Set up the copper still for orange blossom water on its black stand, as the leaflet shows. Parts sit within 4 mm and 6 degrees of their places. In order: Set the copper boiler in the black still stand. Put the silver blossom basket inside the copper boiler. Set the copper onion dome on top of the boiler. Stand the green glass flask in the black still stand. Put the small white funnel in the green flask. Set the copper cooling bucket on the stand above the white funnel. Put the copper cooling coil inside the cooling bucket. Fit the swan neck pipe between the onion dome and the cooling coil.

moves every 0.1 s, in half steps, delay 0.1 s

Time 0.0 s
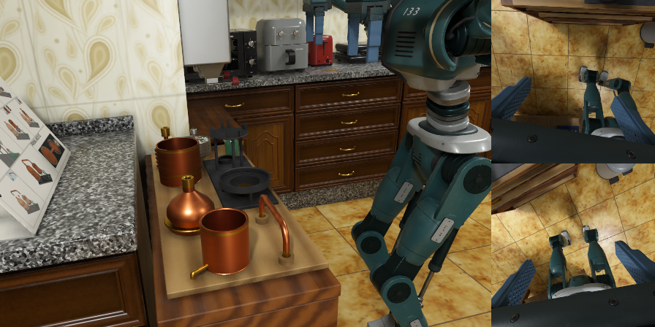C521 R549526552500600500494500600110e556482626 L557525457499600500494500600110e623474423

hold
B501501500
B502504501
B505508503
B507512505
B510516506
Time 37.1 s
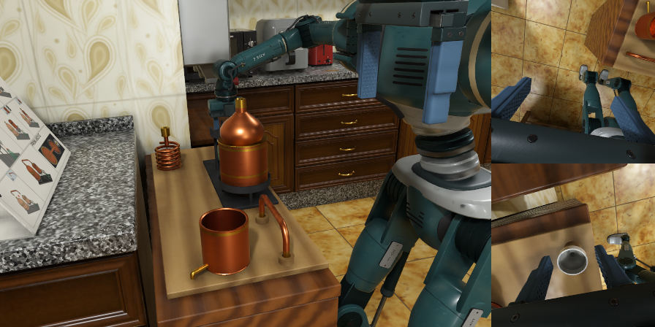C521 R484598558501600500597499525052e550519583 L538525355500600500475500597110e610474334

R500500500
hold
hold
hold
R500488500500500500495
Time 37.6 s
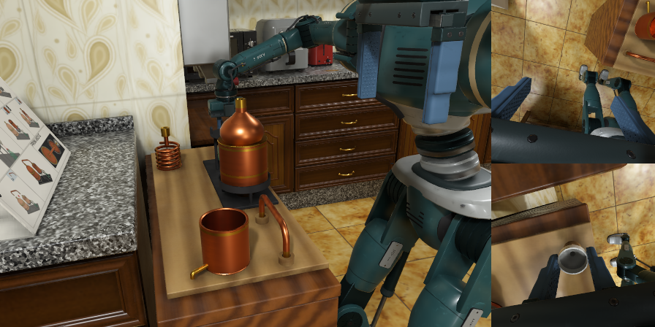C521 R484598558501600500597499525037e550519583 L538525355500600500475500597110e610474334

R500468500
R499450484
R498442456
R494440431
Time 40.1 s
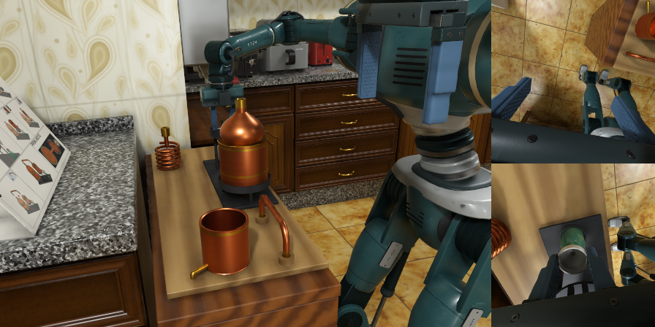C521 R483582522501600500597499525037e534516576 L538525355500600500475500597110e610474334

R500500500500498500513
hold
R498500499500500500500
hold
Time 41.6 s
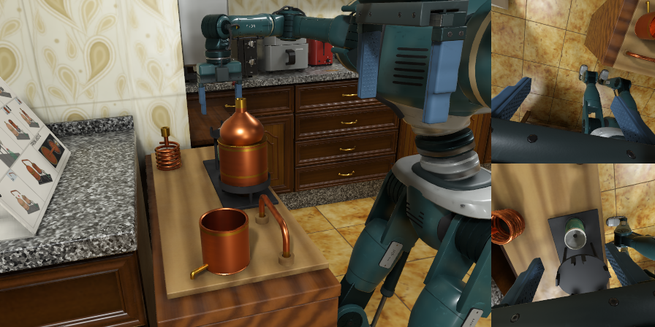C521 R479563518500600500596500530094e528510572 L539524355499600500475500597110e610474334

R431496415500492500500
R432508413500492500500
R434512411500492500500
R440514406499492502500
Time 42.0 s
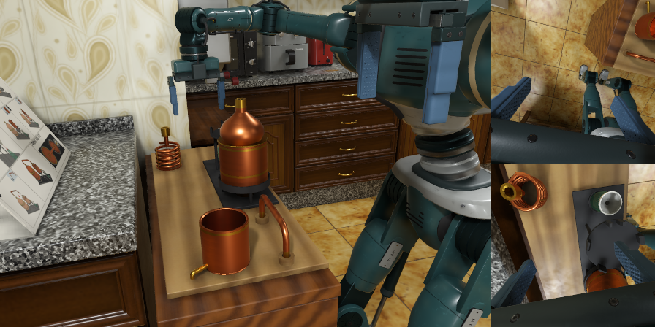C521 R464562498501600500593499536108e511507555 L538524355500600500475500597110e610474334

R448514402499492502500
R457514399500494503500
R467514396500494503500e458498405
R479516393500492500500e467500406
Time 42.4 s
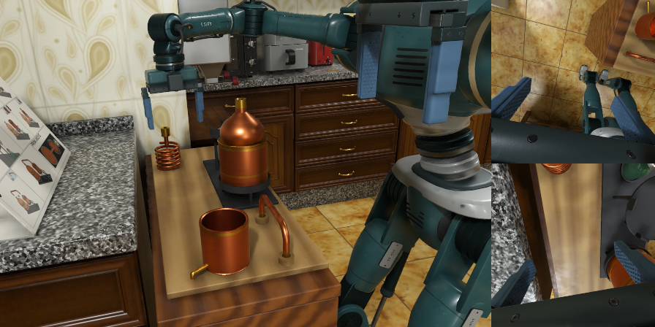C521 R454565476501600500591499541108e501507536 L538525355500600500475500597110e610474334

R489516390500492500500e474506407
R499516390499492502500e479510407
R509516390499492502500e486510411
R519514393499492502500e491508411
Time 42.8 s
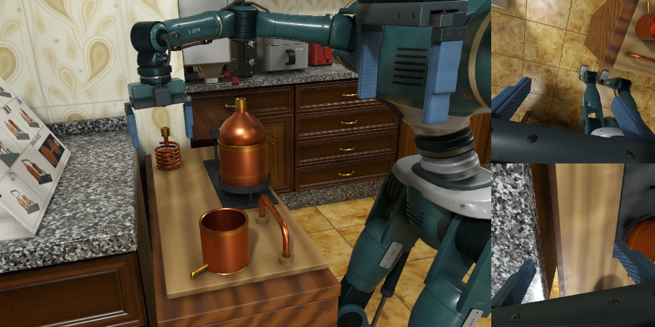C521 R454568456501600500589499546108e496508516 L538525355500600500475500597110e610474334

R528514394499492502500e497506416
R539516397500492500500
R549516402500492500500
R558514408499492502500
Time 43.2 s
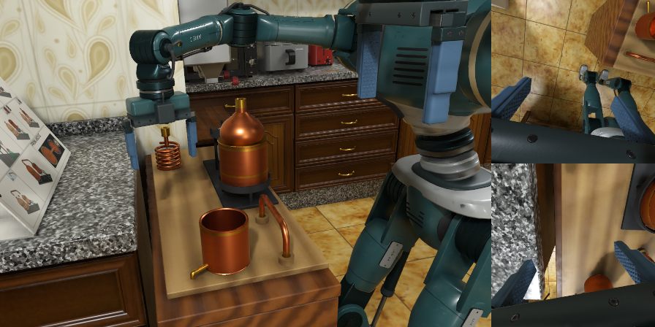C521 R462572432501600501586499551108e496510498 L538525355500600500475500597110e610474334

R564512413499492502500
R573512417500492500500
R576512420500492500500
R574514426500494500500
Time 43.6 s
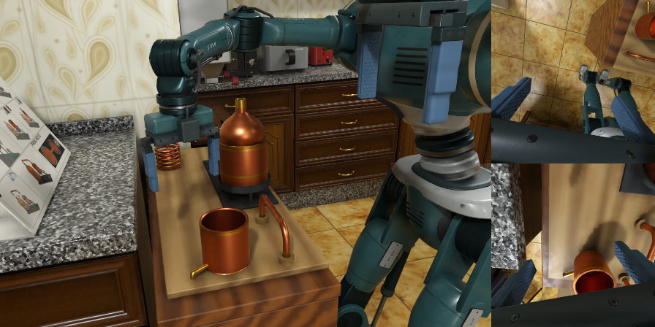C521 R475574416500600501583499556108e499511486 L538525355500600500475500597110e610474334

R567518433500494500500
R550522450498494499500
R532522466498494499500
R513514485
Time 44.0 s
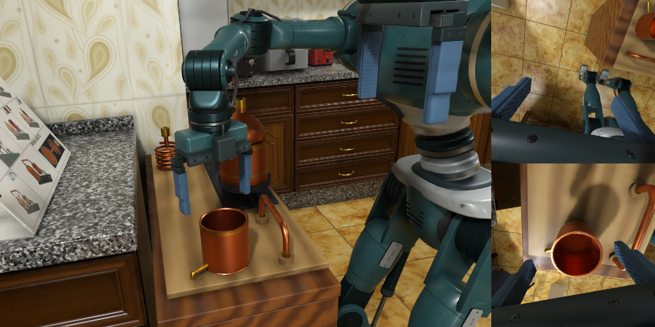C521 R488578403501600500580499560108e502514477 L538525355500600500475500597110e610474334

hold
R500500500
hold
R500502500
R500516500
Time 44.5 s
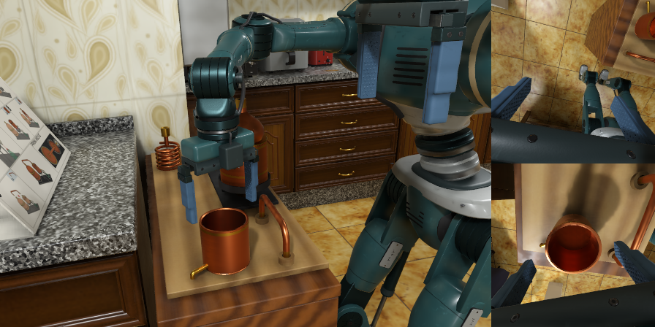C521 R488579403501600500580499560108e502514476 L538525355500600500475500597110e610474334

R502534501
R502546501
R500548500
R498542499
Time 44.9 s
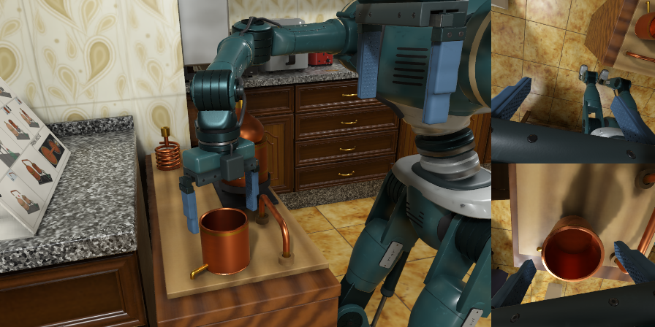C521 R489586403501600500580499560108e502519476 L538525355500600500475500597110e610474334

R500534500
R500520500
hold
hold
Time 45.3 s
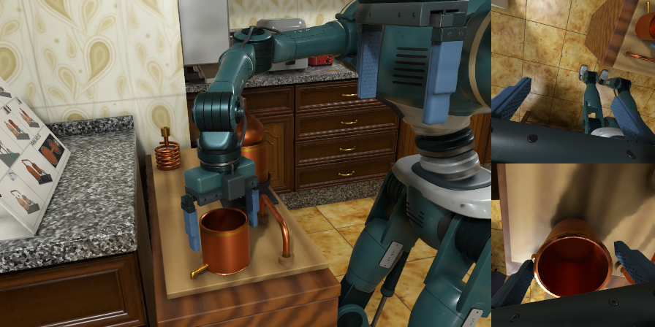C521 R489592403501600500580499560108e503521475 L538525355500600500475500597110e610474334

hold
R500500500500500500460
R500500500500500500460
R500500500500500500460
R500500500500500500460
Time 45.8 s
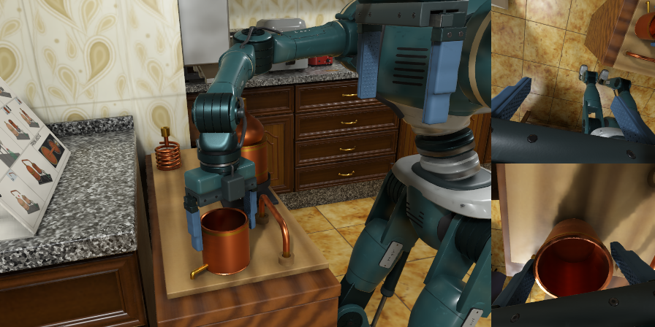C521 R489592403501600500580499560089e503521475 L538525355500600500475500597110e610474334

R500500500500500500460
R500500500500500500490
R500500500500500500490
R500500500500500500490
R500486500500502500500
R500462500500506500500
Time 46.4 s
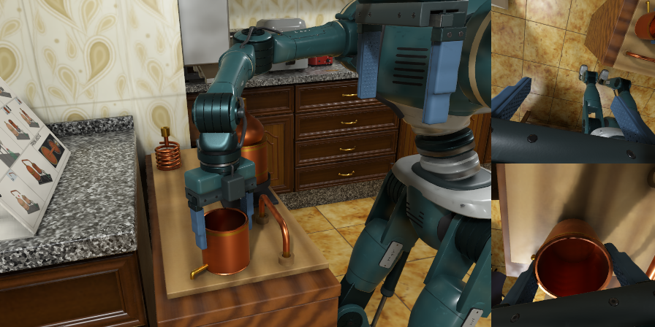C521 R489591403501600500580499560083e503521475 L538525355500600500475500597110e610474334

R500430500500516500500
R501404498500528500500
R502390501500536500500
R502384501500538500500
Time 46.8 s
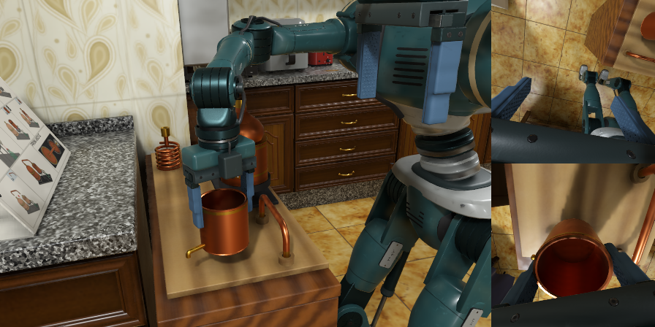C521 R489576403501600500588499548083e502511476 L538525355500600500475500597110e610474334

R498390509500540500500
R493400520500540500500
R486418537500540500500
R479432552500540500500
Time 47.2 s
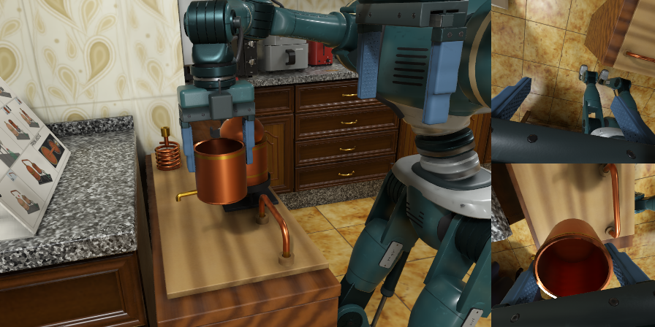C521 R487553407501600500599499517083e502500480 L538525355500600500475500597110e610474334

R472450569500540500500
R466464584500538500500e486472577
R466474594500538500500e488476588
R469478599500540500500
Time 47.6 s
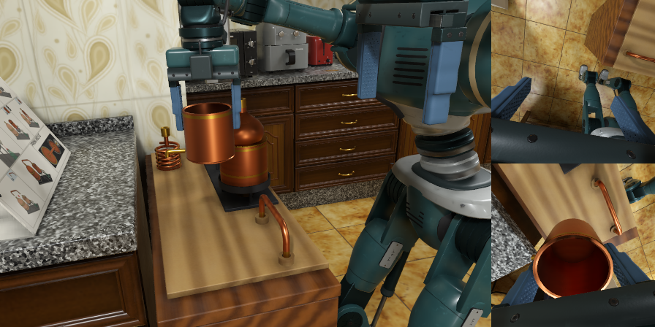C521 R481545421500600500600500492083e500495496 L538525355500600500475500597110e610474334

R474478603500540500500
R481478607501540498500
R487476612501538498500
R493476614500538500500
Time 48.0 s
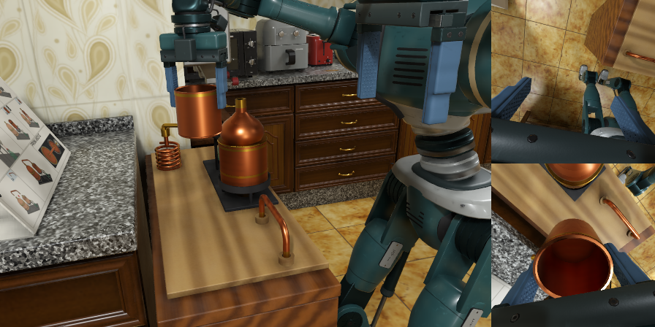C521 R476540446501600500592499460083e500492517 L538525355500600500475500597110e610474334

R499478613500538500500
R504476612503538500500
R510478612503538500500e537494594
R517478609500538500500e543496594
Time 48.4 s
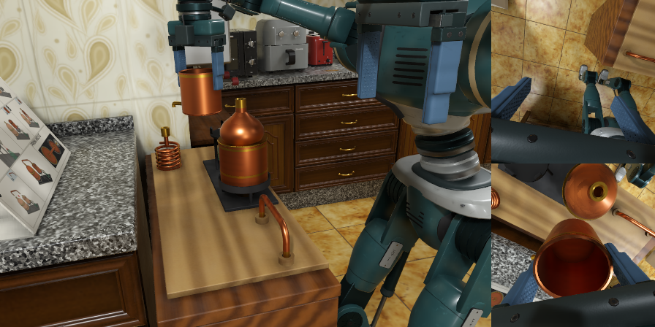C521 R476536469500600500577500436083e506492538 L538525355500600500475500597110e610474334

R525478605500538500500e548502590
R530478601501540498500e550508584
R533488594501540498500e550514577
R532500585500540500500e551518570
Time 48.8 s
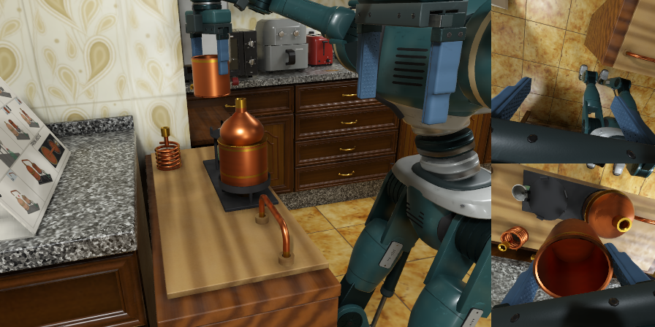C521 R481532488500600500559500419083e516493556 L538525355500600500475500597110e610474334

R527520572500540500500
R521540555501540498500
R514560538501538498500
R507578520501536498500
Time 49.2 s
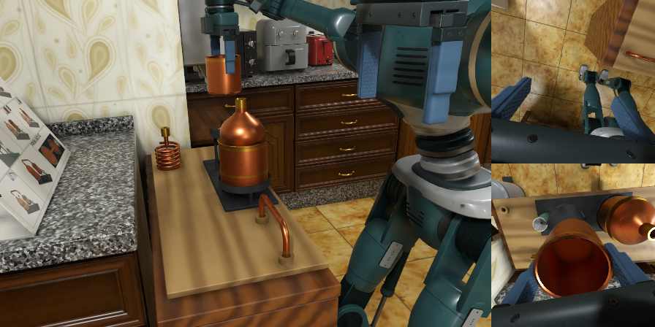C521 R487538502500600500533500406083e524500567 L538525355500600500475500597110e610474334

R503580510500532500500
R500564503500524500500
R500538500500514500500
R500514500
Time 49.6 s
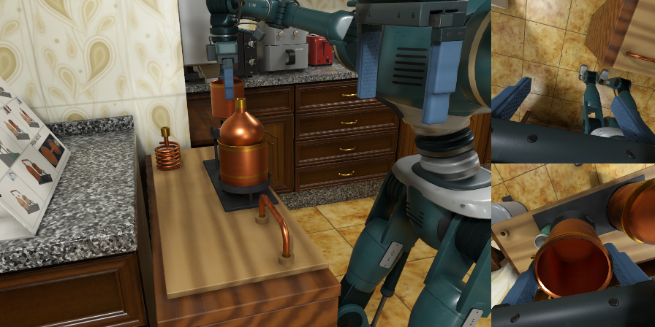C521 R487553504500600500513500401083e525505569 L538525355500600500475500597110e610474334

hold
hold
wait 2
R500504500500496500500
R497512500500494500500
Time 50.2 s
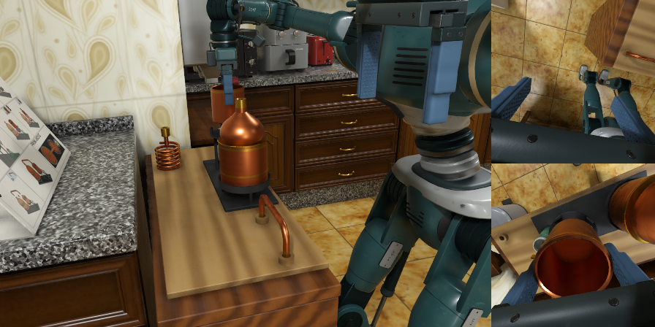C521 R487554504500600500512500401083e525505569 L538525355500600500475500597110e610474334

R497520500
R499522502500498500500
R500522500
R500520500
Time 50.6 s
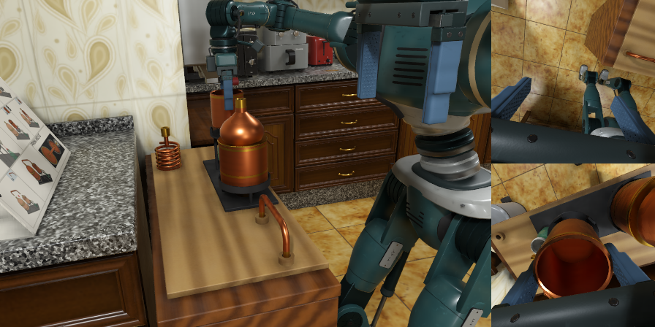C521 R487559504500600500515500401083e525506569 L538525355500600500475500597110e610474334

R500520500
R501518498
R501510498
R500502500
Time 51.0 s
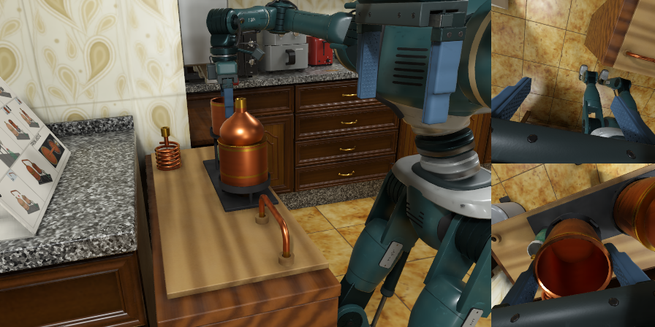C521 R487563504500600500515500401083e525507569 L538524355500600500475500597110e610474334

hold
hold
R500498500
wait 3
R500500500500500500513
hold
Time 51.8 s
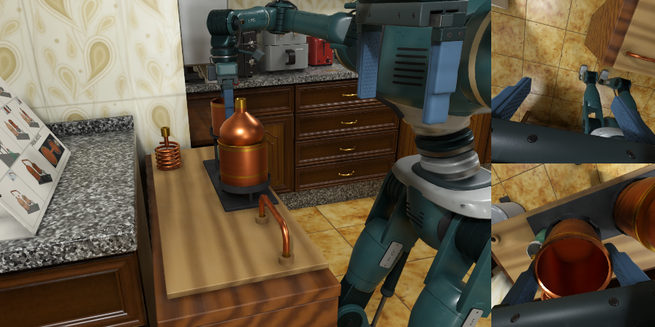C521 R487563504500600500515500401086e525507569 L538525355500600500475500597110e610474334

R500502500
hold
hold
hold
R502476501
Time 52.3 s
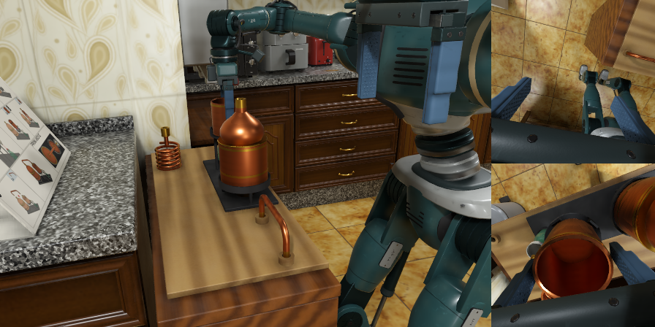C521 R487563504500600500515500401096e525508569 L538525355500600500475500597110e610474334

R502452501
R500434500500496500500
R497430500500490500500
R477440508500478500500
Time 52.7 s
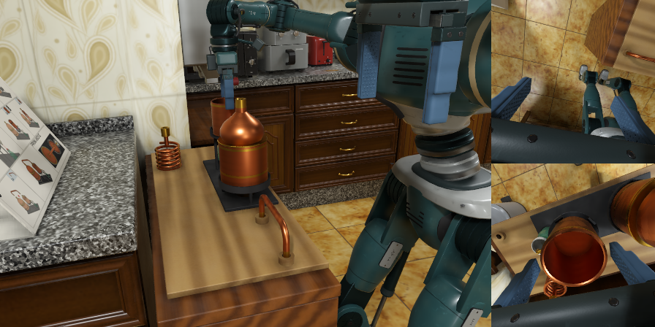C521 R487553504500600500517500401096e525505569 L538525355500600500475500597110e610474334

R451458519500470500500
R426490530500470500500
R407520536500472500500e480500483
R399536540502474501500e472500474
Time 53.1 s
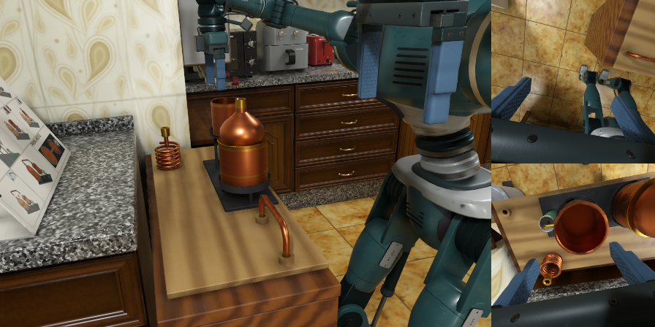C521 R473548510501600500538499407096e522503566 L538525355500600500475500597110e610474334

R399540540502472501500
R399544540502472501500
R403550538502472501500
R415562534500472503500
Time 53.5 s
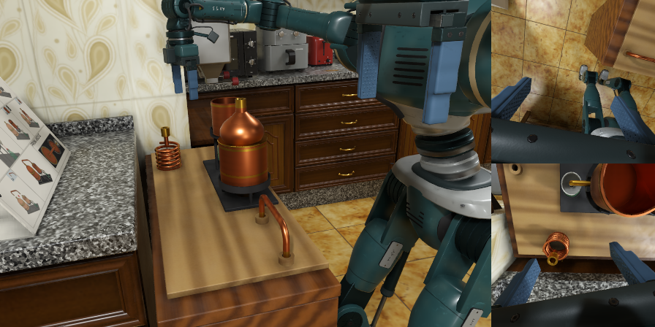C521 R452557517501600500556500417096e514505559 L538525355500600500475500597110e610474334

R433570527500472503500
R458566516500476503500
R480552507502482501500
R493530502
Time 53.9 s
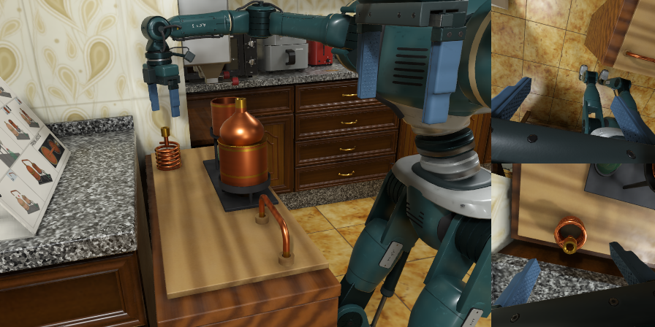C521 R442569521501600500569500428096e510510554 L538525355500600500475500597110e610474334

hold
R500502500499500502500
R500500500
R500502500500500500460
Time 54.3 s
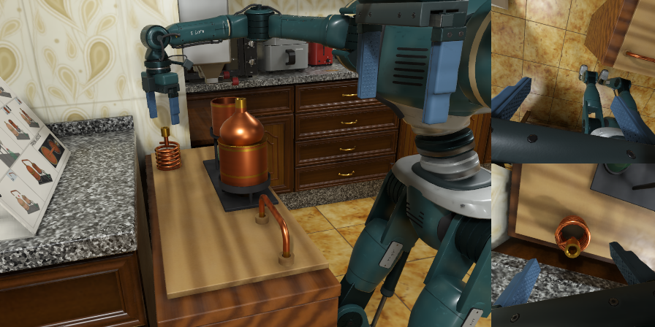C521 R442571521500600500570500429096e510511554 L538525355500600500475500597110e610474334

R500514500500500500460
R500528500500500500460
R500538500500500500463
R500538500
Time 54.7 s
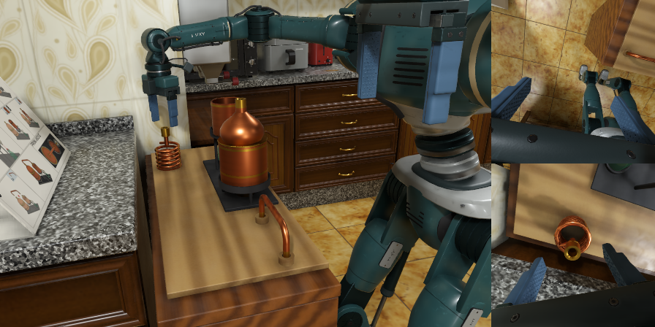C521 R442576521500600500570500429065e509513554 L538525355500600500475500597110e610474334

R500534500
R500526500
R500516500
hold
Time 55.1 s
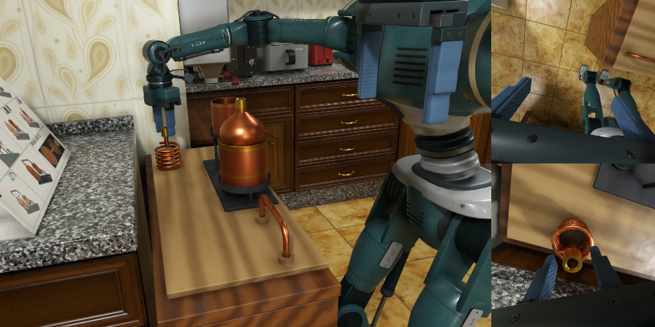C521 R442581521500600500570500429046e509515554 L538525355500600500475500597110e610474334

hold
hold
R500498500500500500460
R500500500500500500460
R500500500500500500460
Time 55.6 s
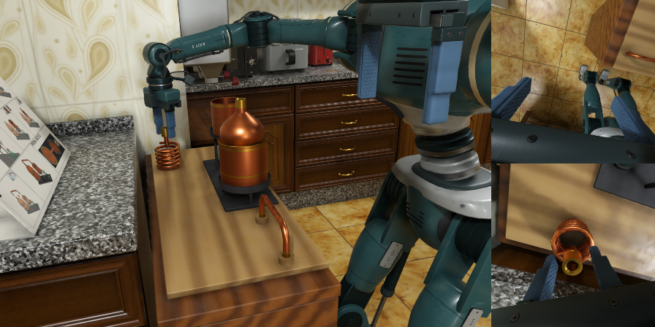C521 R442581521500600500570500429032e509515554 L538525355500600500475500597110e610474334

R500500500500500500464
hold
hold
R500488500500498500500
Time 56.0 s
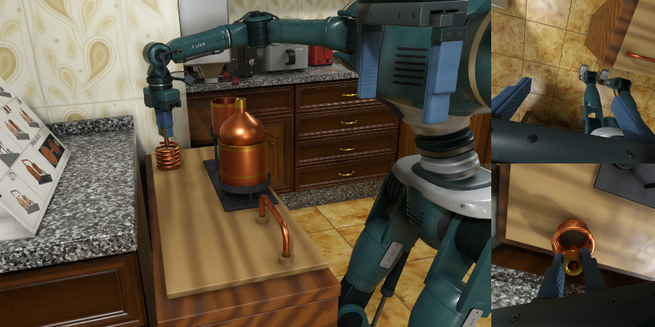C521 R442581521500600500570500429023e509515554 L538525355500600500475500597110e610474334

R500468500
R500440500500494500500
R501414498500490500500e504464501
R501400498500486500500e506458499
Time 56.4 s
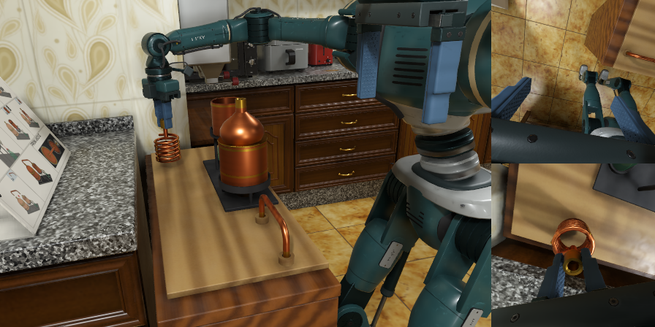C521 R442568521500600500574500433023e510511554 L538525355500600500475500597110e610474334

R501394498500484500500e504458495
R502394501500484500500
R503394500500484500500
R511396495500484500500
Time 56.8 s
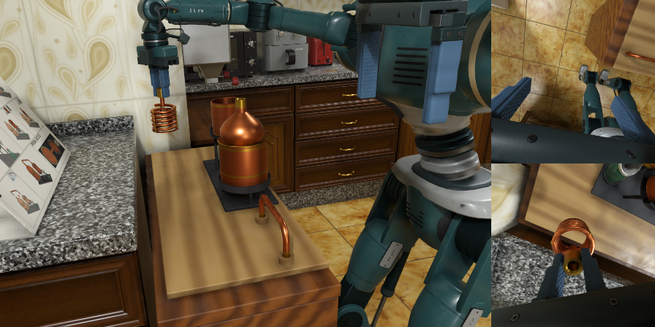C521 R442546521500600500581500442023e510502552 L538525355500600500475500597110e610474334

R520398490500482500500
R542412484500480500500
R565430476500480500500
R583454469500482500500
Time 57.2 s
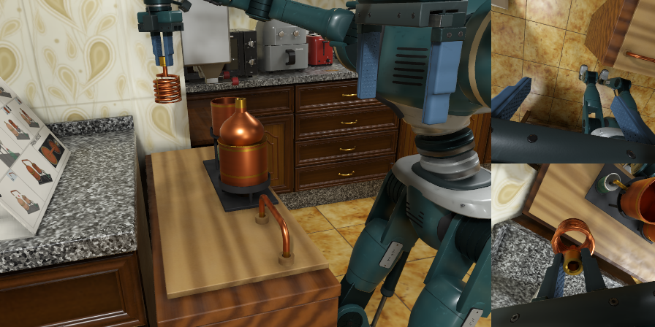C521 R453529517500600501589500454023e513496554 L538525355500600500475500597110e610474334

R593474464500482500500
R597488462498484499500e534498538
R599492463500486497500
R597496462500488497500
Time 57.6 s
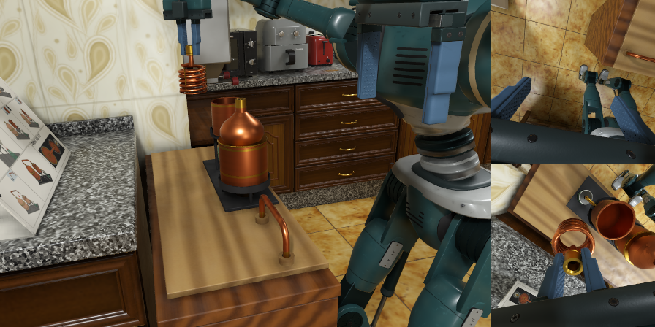C521 R473526510500600501593500464023e520496562 L538525355500600500475500597110e610474334

R592500463500488500500
R574506470498488499500
R551512481498488499500
R528512489500492497500
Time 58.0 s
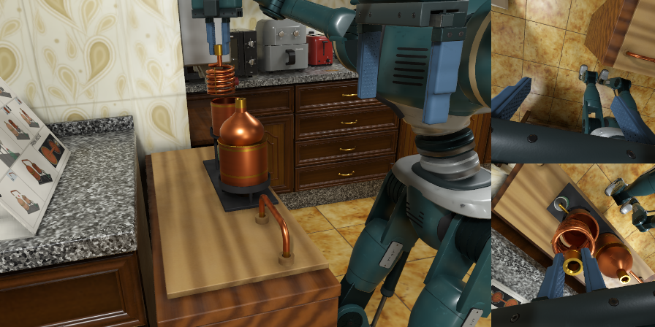C521 R486527505500600500596501472023e523497565 L538525355500600500475500597110e610474334

R511506495501496498500
R502502497500498500500
hold
hold
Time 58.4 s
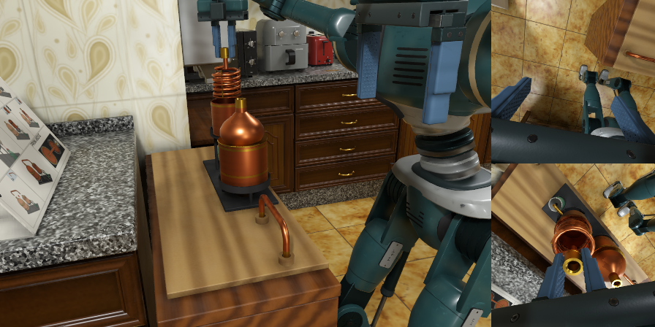C521 R487528504500600500597500474023e524497565 L538525355500600500475500597110e610474334

R500514500
R498532499
R498550499
R498556499
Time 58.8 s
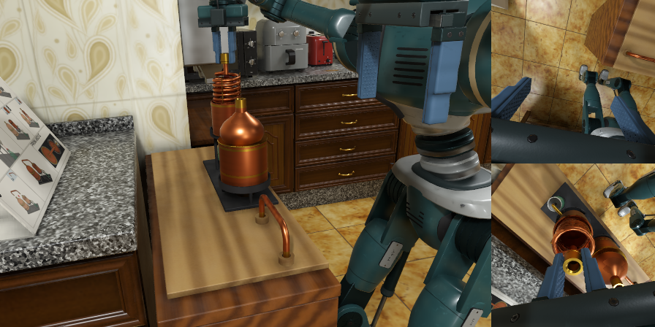C521 R487534504500600500597500474023e524500566 L538525355500600500475500597110e610474334

R500558500e506516509
R500556500e506514509
R500550500e504516508
R500544500e500514503
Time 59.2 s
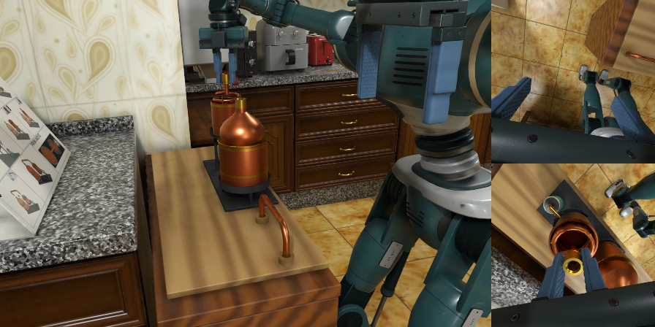C521 R487547504500600500597500474023e525503568 L538525355500600500475500597110e610474334

R500534500e500512503
R500524500e502508504
R500512500e500502500
R500504500
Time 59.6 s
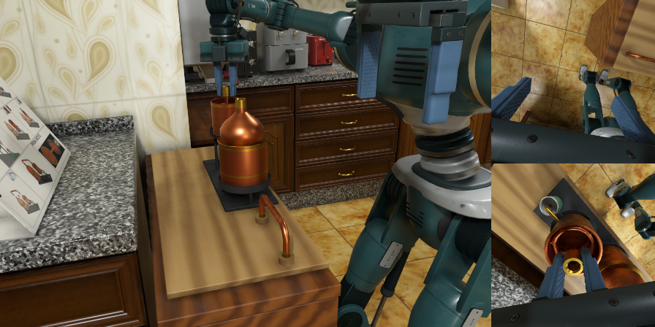C521 R487551504500600500597500474023e525505569 L538525355500600500475500597110e610474334

hold
hold
R500502500500500500513
R500500500
hold
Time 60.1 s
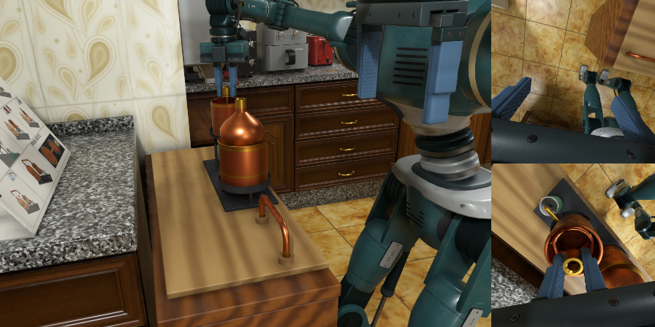C521 R487552504500600500597500474036e525505569 L538525355500600500475500597110e610474334

hold
hold
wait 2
R500478500
R500454500
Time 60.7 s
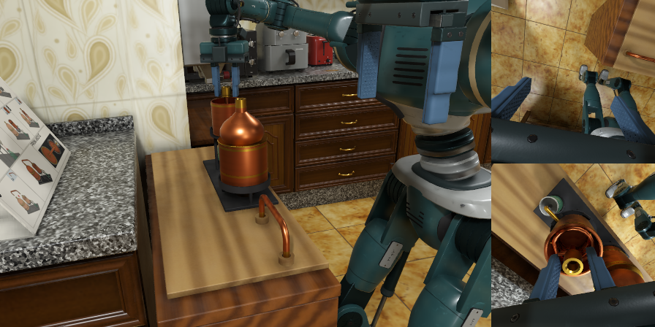C521 R487550504500600500597500474036e525504568 L538525355500600500475500597110e610474334

R502432497500496500500
R505426486500492500500
R513444452500488500500
R523472418500486500500e462460450
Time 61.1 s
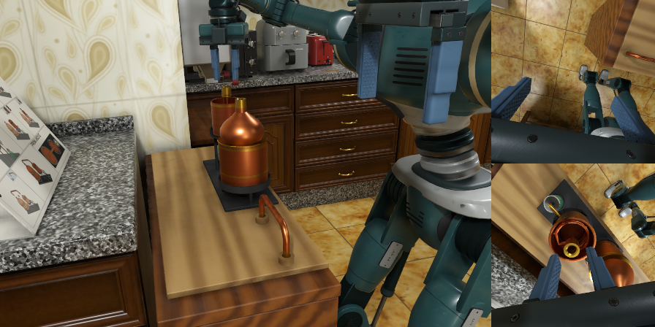C521 R487537502500600500597500477036e522499565 L538525355500600500475500597110e610474334

R527498399500486500500
R528510394500488500500
R528518394500488500500
R528520394500488500500
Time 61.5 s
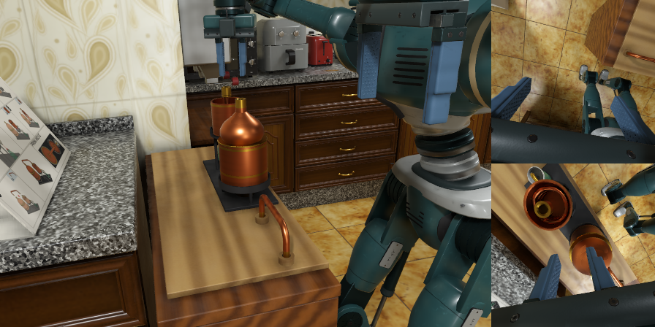C521 R493537481500600500599500487036e512493551 L538525355500600500475500597110e610474334

R528520394498488499500e460480413
R528518394498488499500
R528516394500488500500
R528518394500488500500
